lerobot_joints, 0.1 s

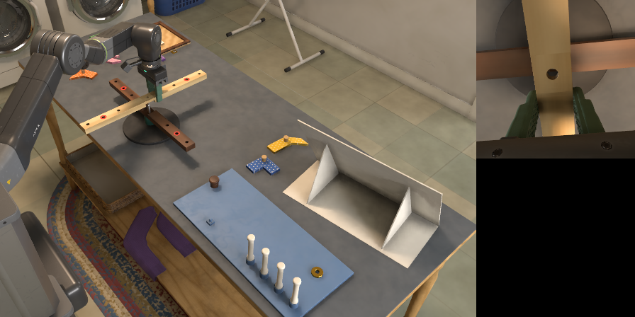R joints 57 78 25 0 77 32, 416 -666 124, 0 1 -100, 100 1 0, 36. Torso joints 541. Camera -813 -10 1128, 56 -46 -69, -64 -77 0
{"j1.pos": 57.0, "j2.pos": 78.1, "j3.pos": 24.7, "j4.pos": 0.2, "j5.pos": 77.3, "j6.pos": 32.1, "grip.pos": 32, "t1.pos": 540.8}

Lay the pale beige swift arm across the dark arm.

{"j1.pos": 56.9, "j2.pos": 79.4, "j3.pos": 24.6, "j4.pos": 0.4, "j5.pos": 76.1, "j6.pos": 32.1, "grip.pos": 23, "t1.pos": 540.9}
